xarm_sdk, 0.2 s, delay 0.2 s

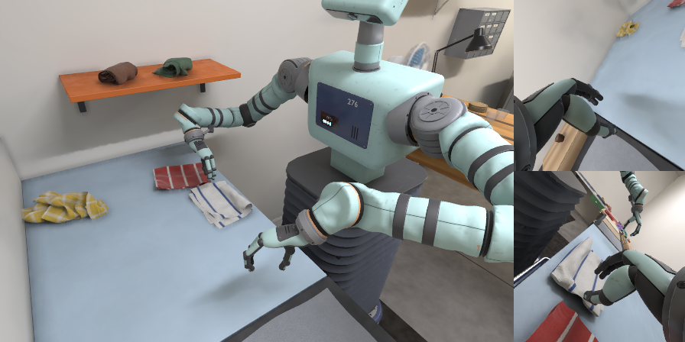R 369 -270 863, 2 21 -98, 8 97 21, 36, tips 12 15 104, 17 63 105, 3 63 105. L 464 178 932, 15 -9 -98, -85 49 -17, 50, tips 12 -8 104, 18 -71 106, 3 -71 105. Base. Camera 731 502 1414, -49 -69 -53, -82 57 3
right.set_servo_cartesian([369.0, -270.1, 862.7, 167.9, -0.1, 175.4])
right.set_gripper_position(375)
right.move_thumb(12.4, 15.2, 104.3)
right.move_index(17.5, 63.4, 105.1)
right.move_middle(3.2, 63.4, 105.1)
left.set_servo_cartesian([464.5, 178.4, 932.5, -170.0, -0.2, -119.9])
left.set_gripper_position(528)
left.move_thumb(12.1, -8.0, 104.5)
left.move_index(17.8, -70.6, 105.6)
left.move_middle(3.3, -70.8, 105.3)
base.move(0.0, 0.0, 0.0)

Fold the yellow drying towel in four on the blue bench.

right.set_servo_cartesian([416.9, -264.5, 869.7, 167.2, 0.0, 163.1])
right.set_gripper_position(378)
right.move_thumb(12.6, 15.2, 104.3)
right.move_index(17.4, 63.5, 105.1)
right.move_middle(3.3, 63.5, 105.0)
left.set_servo_cartesian([464.5, 178.5, 932.4, -169.9, -0.2, -119.9])
left.set_gripper_position(529)
left.move_thumb(12.2, -7.7, 104.5)
left.move_index(17.8, -70.8, 105.6)
left.move_middle(3.3, -70.2, 105.3)
base.move(0.0, 0.1, 0.0)
